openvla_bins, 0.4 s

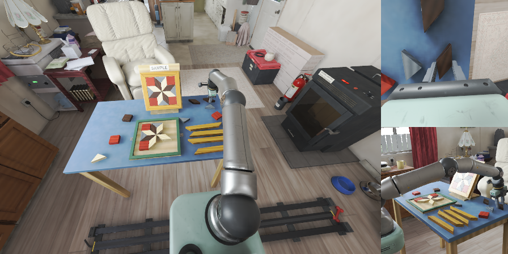R 149 -218 1024, -2 46 89, -8 -88 46, 38. Base. Camera 689, 0 -62 -78

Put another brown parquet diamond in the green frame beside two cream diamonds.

118 121 99 128 132 133 75 128 128 128
